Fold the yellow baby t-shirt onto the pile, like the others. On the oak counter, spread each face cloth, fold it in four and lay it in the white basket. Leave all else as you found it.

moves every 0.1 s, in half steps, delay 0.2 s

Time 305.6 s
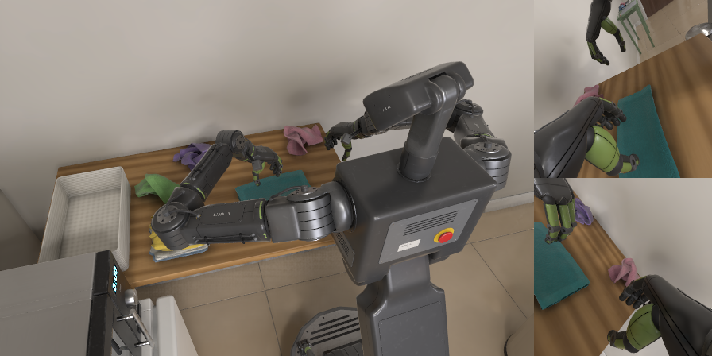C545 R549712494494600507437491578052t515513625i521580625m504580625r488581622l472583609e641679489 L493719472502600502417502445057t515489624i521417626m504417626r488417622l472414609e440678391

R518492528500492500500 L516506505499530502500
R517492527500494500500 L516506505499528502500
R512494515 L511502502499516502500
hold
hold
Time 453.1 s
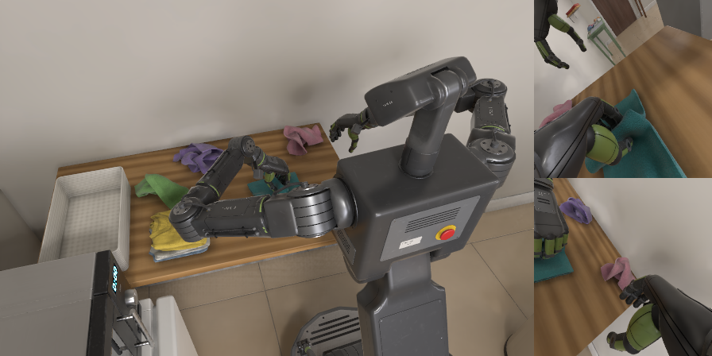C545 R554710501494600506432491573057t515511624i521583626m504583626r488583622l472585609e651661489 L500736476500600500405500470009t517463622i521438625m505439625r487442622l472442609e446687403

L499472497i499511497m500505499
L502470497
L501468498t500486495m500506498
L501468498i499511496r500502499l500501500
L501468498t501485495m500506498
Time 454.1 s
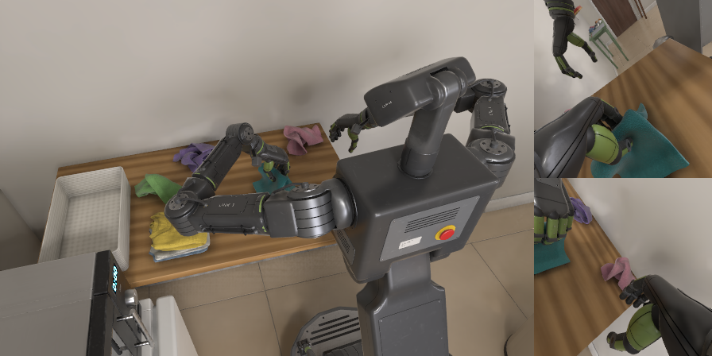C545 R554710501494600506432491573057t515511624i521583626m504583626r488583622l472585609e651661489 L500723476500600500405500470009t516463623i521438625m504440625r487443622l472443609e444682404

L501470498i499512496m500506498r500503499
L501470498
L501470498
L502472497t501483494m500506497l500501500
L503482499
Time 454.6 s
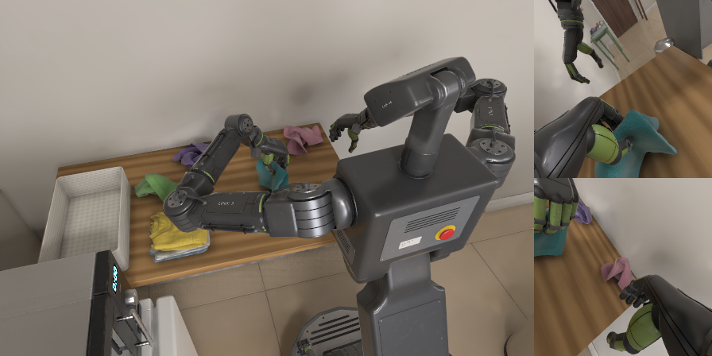C545 R554710501494600506432491573057t515511624i521583626m504583626r488583622l472585609e651661489 L500715476500600500405500470009t516464623i521439626m504441626r487445622l472444609e443679405

L503492499
Li500513496
hold
hold
Lm501507498
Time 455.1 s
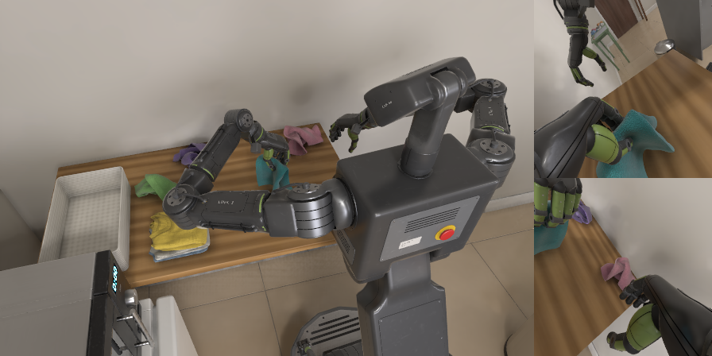C545 R554710501494600506432491573057t515511624i521583626m504583626r488583622l472585609e651661489 L500711476500600500405500470009t516464623i521439626m504441625r487445622l472445609e443678406

hold
hold
Lt501482494r501502500l500501500
hold
Lm500507497r500503499
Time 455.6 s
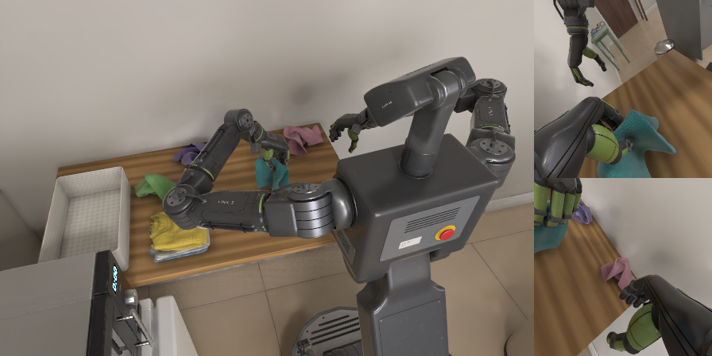C545 R554710501494600506432491573057t515511624i521583626m504583626r488583622l472585609e651661489 L500711476500600500405500470008t517464623i521439626m504442626r487445622l472445609e443678406

Lt501481493i499514495r500503499
hold
hold
hold
hold
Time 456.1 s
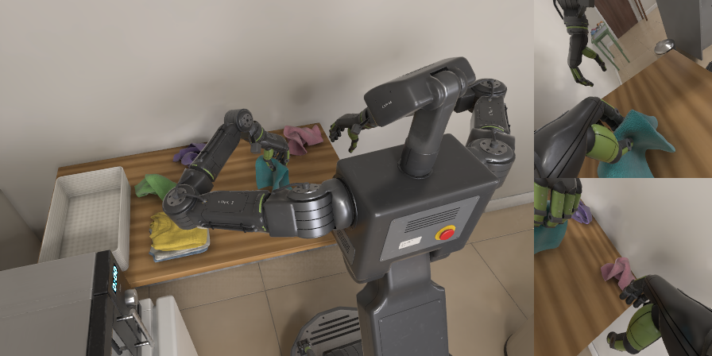C545 R554710501494600506432491573057t515511624i521583626m504583626r488583622l472585609e651661489 L500711476500600500405500470008t517464624i521439626m504441626r487446622l472446609e443678406

hold
hold
hold
hold
hold
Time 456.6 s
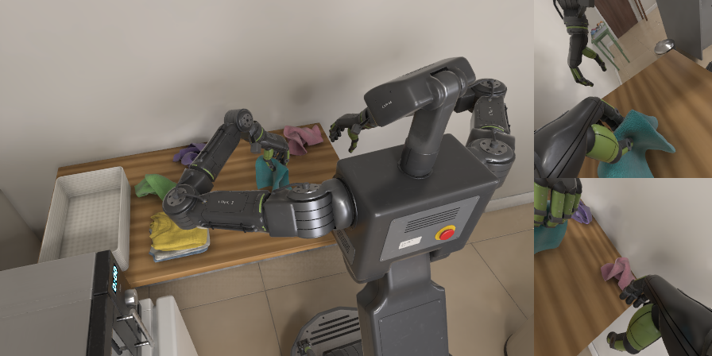C545 R554710501494600506432491573057t515511624i521583626m504583626r488583622l472585609e651661489 L500711476500600500405500470008t517464624i521439626m504441626r487446622l472446609e443678406

hold
L498510496502500497500
L491522495502500492500
L490524494504500490500
L487522494504500490500
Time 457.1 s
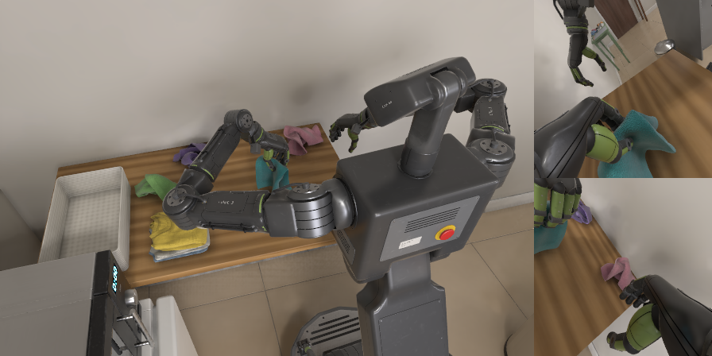C545 R554710501494600506432491573057t515511624i521583626m504583626r488583622l472585609e651661489 L500712476501600500405501470008t517464624i521439626m504441626r487446622l472446609e443679405

L485520493504498490500
L485518493504500490500
L484514492502500492500
L480514490502500492500
L477512491504500490500
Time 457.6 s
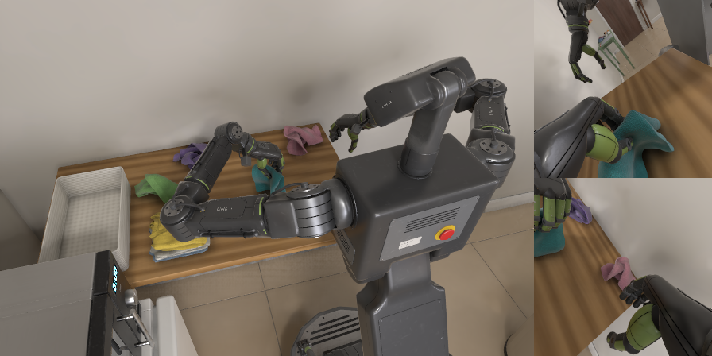C545 R554710501494600506432491573057t515511624i521583626m504583626r488583622l472585609e651661489 L496719474510599503405510470008t517463624i521439626m504441626r487446622l472446609e442681398

L477512491504500490500
L477512491502500492500
L476512490502500492500
L477512491502500492500
L479514492504500490500
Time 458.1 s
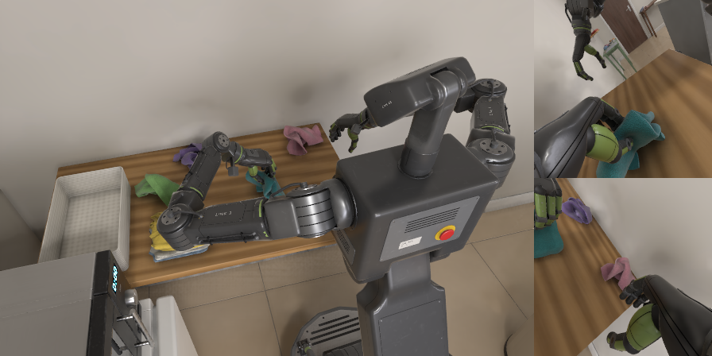C545 R554710501494600506432491573057t515511624i521583626m504583626r488583622l472585609e651661489 L490723472518598506406519470008t517463624i521439626m504441626r487446622l472446609e442682393

L480514490504500490500
L477514491504500490500
L477514491504500490500
L480514490504500490500e500500493
L480512490504500490500
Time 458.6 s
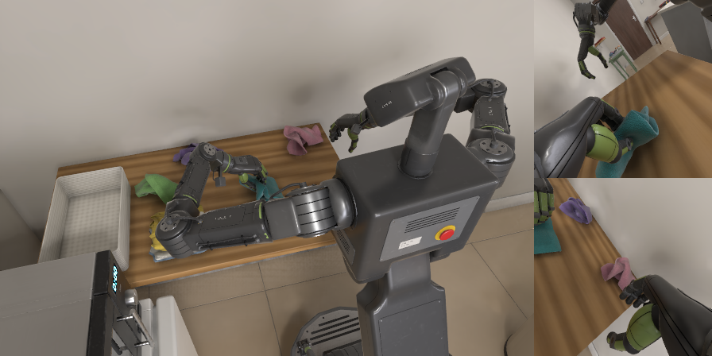C545 R554710501494600506432491573057t515511624i521583626m504583626r488583622l472585609e651661489 L483727470527596509409528471008t517463624i521439626m504441626r487446622l472446609e441683388

L479512492504500490500
L479512492502500492500
L477510491502500492500
L477510491504500490500
L480510490502500492500
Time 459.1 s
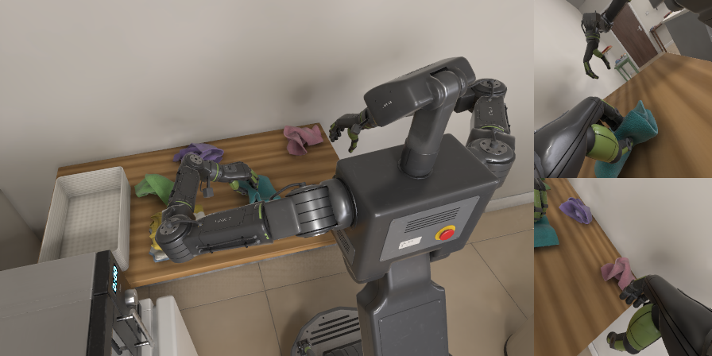C545 R554710501494600506432491573057t515511624i521583626m504583626r488583622l472585609e651661489 L477731468535593511411537472008t517463624i521439626m504441626r487446622l472446609e442684386

L490506494500500496500
hold
hold
L511472502497500512500
L517444506493500524500
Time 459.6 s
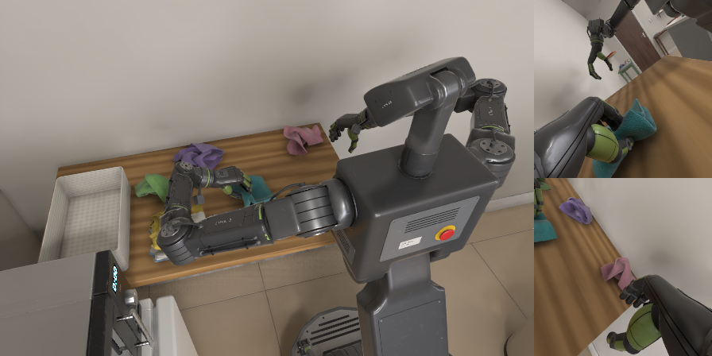C545 R554710501494600506432491573057t515511624i521583626m504583626r488583622l472585609e651661489 L473733467541590513414543472008t517463624i521439626m504441626r487446622l472446609e442685385

L516434505492500525500
L512434503492498525500
L505434503493490519500
L496432502494482513500m500507497l500501500
L485430498496478510500
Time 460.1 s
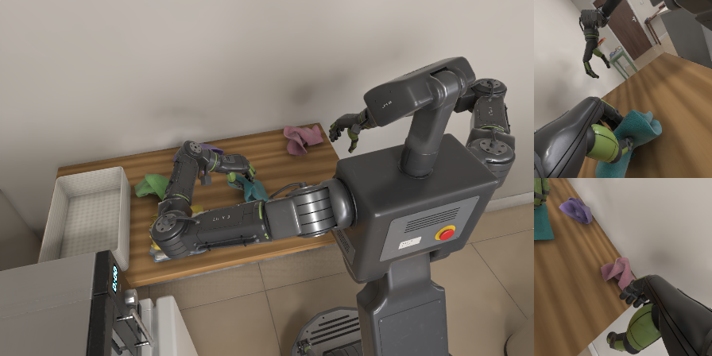C545 R554710501494600506432491573057t515511624i521583626m504583626r488583622l472585609e651661489 L475721468523597507408524470008t517464624i521440626m504442626r487447622l472446609e440678386

L476428497498476508500
L472432497496476507500e494466487
L470440496496476507500
L467456496496474507500
L470470496496474507500r500502499
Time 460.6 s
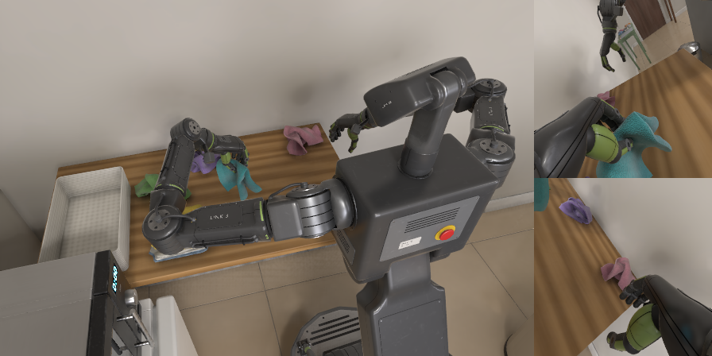C545 R554710501494600506432491573057t515511624i521583626m504583626r488583622l472585609e651660489 L469703468512599506414514451008t515464624i521440626m504442626r487447622l472447609e438670382

L470480496498474503500
L469486493501474503500
L469488493502472501500
L469490493500472500500
L469492493500472500500
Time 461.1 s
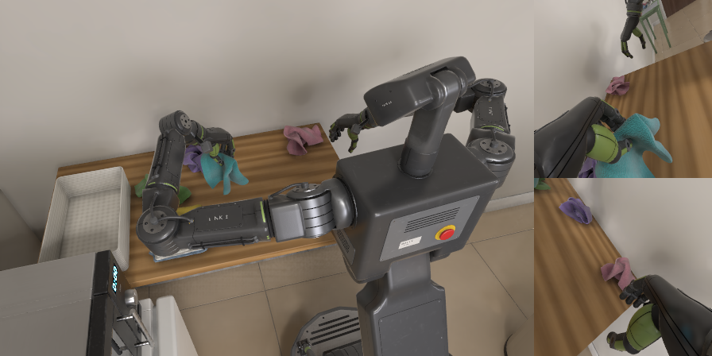C545 R554710501494600506432491573057t515511624i521583626m504583626r488583622l472585609e651661489 L460695467507600506426509433008t514464624i521441626m504442626r487447622l472447609e438664376

L467490492500472500500i499513496
L467490492500474500500
L466490493501474503500t504479493m501508497
L465492492501472503500r501503499
L466492491500472500500i499513495l501501500
